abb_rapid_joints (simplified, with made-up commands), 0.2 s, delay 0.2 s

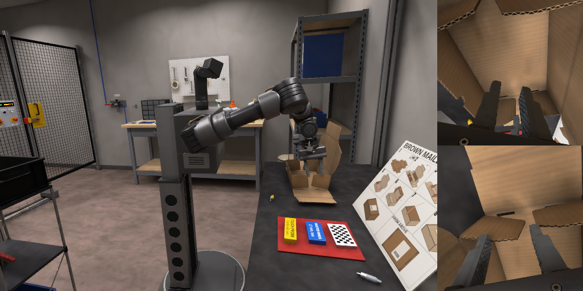R joints 115 10 -116 96 -65 12 87, 566 -96 82, 18 0 -98, -98 4 -18, 48. L joints 100 22 -91 91 -68 19 46, 556 56 108, -2 -44 -90, 89 -42 18, 24. Torso joints 662. Base. Camera 281 -1149 476, -13 96 -24, 99 13 -5
T_ROB_R: MoveAbsJ [114.9,10.2,-116.4,96.2,-65.1,11.7,87.5], v10, fine, tool0;
T_ROB_R: g_MoveTo 47.7;
T_ROB_L: MoveAbsJ [99.8,22.3,-90.7,90.6,-68.3,19.0,46.4], v10, fine, tool0;
T_ROB_L: g_MoveTo 23.8;
Set_torso [662.2];
Set_base [0.0,0.0,0.0];

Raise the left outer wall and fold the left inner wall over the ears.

T_ROB_R: MoveAbsJ [113.7,9.9,-116.7,96.8,-64.6,10.1,88.3], v40, fine, tool0;
T_ROB_R: g_MoveTo 50.5;
T_ROB_L: MoveAbsJ [102.5,30.1,-94.4,93.5,-70.2,22.1,24.8], v300, fine, tool0;
T_ROB_L: g_MoveTo 12.9;
Set_torso [661.3];
